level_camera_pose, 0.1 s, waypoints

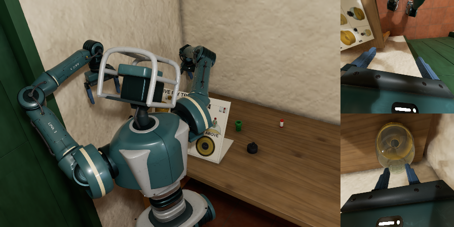R 54 874 1628, 20 94 29, -84 1 54, 43. L -343 649 1131, 0 100 0, -81 0 -59, 110. Base. Camera 1071, -6 56 83, 99 11 0
R513718657520594529416501554043 L414662533500600500419500441110 B500500500

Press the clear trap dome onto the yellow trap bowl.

R513721657519594529416500554031
